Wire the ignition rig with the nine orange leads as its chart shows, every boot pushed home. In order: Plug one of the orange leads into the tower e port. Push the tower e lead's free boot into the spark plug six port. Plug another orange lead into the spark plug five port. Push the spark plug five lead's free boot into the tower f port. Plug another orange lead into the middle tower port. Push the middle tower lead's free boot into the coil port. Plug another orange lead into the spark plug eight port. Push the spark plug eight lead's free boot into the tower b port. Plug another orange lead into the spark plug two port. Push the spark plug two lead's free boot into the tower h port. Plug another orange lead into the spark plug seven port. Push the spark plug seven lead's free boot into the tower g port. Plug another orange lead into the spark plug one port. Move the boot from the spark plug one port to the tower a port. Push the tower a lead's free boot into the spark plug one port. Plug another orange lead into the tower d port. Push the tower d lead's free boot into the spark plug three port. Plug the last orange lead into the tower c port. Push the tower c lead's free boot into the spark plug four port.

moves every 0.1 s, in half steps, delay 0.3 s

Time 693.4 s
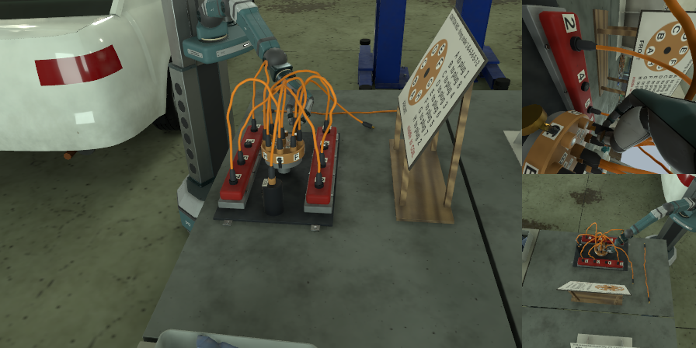C533 R518667571472559424594499465003t515533624i516557625m507545563e472607697

R501500501500502497500
R503502503501502493500
R503504503
R500506503
R499506501
R500504500500500500500
R500504500
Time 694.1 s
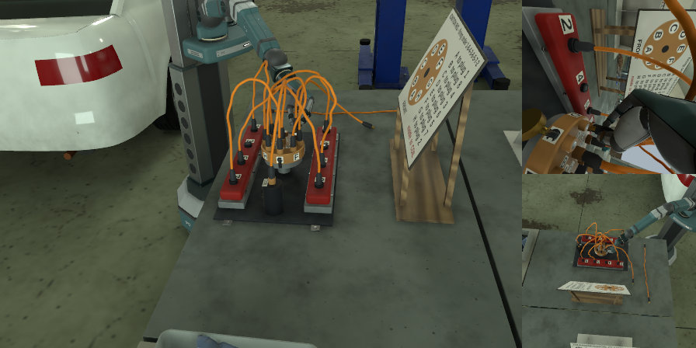C533 R518668572473560425593496464003t515533624i516557625m507545563e472607697

R500504500
R500506500
R500506500
R501506501
R500508500
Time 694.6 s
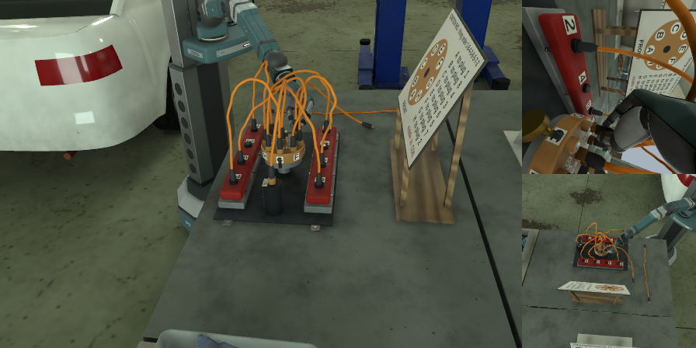C533 R518669572473560425593496464003t515533624i516557625m507545563e472608697

hold
hold
Rt507531485
R500506500
hold
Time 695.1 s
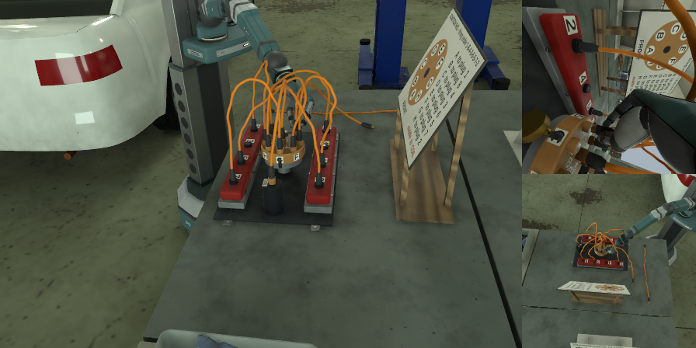C533 R518669572473560424593496464003t514533623i516557625m507545563e472608696

hold
hold
R500502500
R500498500
R500494500
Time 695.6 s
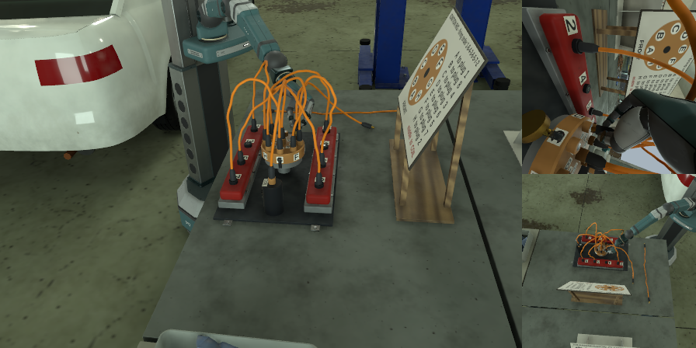C533 R518669572473560424593496464003t514534623i516557625m507545563e472608696

R500492500
R500488500
R500488500
hold
R500496500
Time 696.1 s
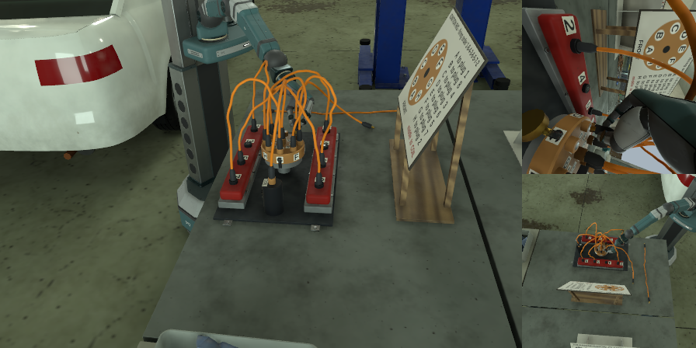C533 R518668572473560425593496464003t515533623i516557625m507545563e472607697

hold
hold
Rt507531486
hold
hold
